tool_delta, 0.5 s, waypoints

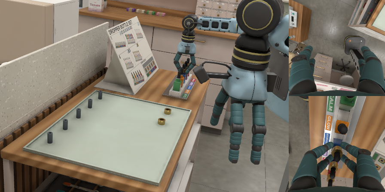R 236 504 1620, 1 100 0, -100 1 8, 15, tips 19 -15 131, 19 16 131, -19 16 131, -19 -16 131. L 192 297 583, 0 100 0, -6 0 100, 112, tips 19 66 131, 19 -66 131, -19 -66 131, -19 66 131. Base. Camera 1459, 4 38 93, 99 -10 0

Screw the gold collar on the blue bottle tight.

R500500496500499448499t500500499i500500500m500500500r500499500 L500499500 B500500500
